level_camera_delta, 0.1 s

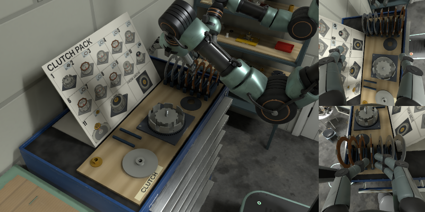R 157 632 1008, -36 71 -61, -86 0 51, 12, tips 0 -15 145, 12 14 147, -12 14 147. L 45 529 809, 0 84 54, 84 29 -46, 126, tips 0 73 145, 12 -72 147, -12 -72 147. Base. Camera 757, 0 67 74, 100 -1 0

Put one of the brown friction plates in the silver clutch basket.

R494514490500500500501t500500500i500500500m500500500 L500502500t500500500i500500500m500500500 B500500500
